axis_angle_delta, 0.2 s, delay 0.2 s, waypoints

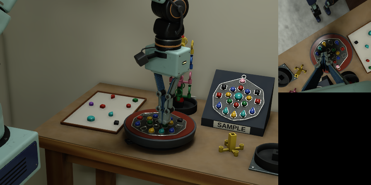R 466 -244 75, -1 0 -100, 31 95 0, 0. Base. Camera -564 -524 575, 88 30 -38, 33 -94 2

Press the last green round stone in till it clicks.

position: 0.0 0.0 -1.6; rotation: -0.42 0.53 0.74 0.1; gripper: 0.0
base: 0.1 0.0 0.1
